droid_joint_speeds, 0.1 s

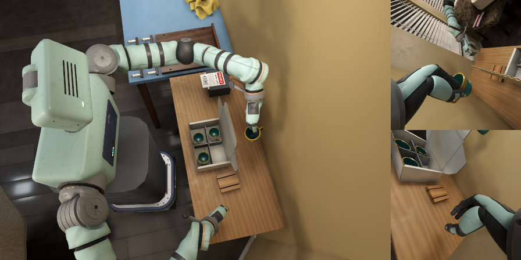R joints 41 78 -54 120 72 -48 36, 439 -250 134, 0 0 -100, 82 58 0, 21, tips 13 22 104, 18 56 105, 3 56 105. L joints 74 34 -37 75 119 -89 -31, 572 32 322, 26 -16 -95, 16 98 -12, 0, tips 12 -31 104, 18 -41 105, 4 -45 105. Torso joints 274. Base. Camera 358 -273 1127, 1 35 -94, 100 -4 0

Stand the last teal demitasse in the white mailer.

[0.00, 0.00, 0.00, -0.01, 0.00, 0.00, 0.00, 0.74, 0.000, 0.000, 0.000, 0.000, 0.000, 0.000, 0.000, 0.000, 0.000, -0.13, 0.04, -0.21, 0.92, -0.63, 0.56, 1.14, 0.99, 0.000, 0.000, 0.000, 0.000, 0.000, 0.000, 0.000, 0.000, 0.000, 0.000, 0.000, 0.000, 0.00]
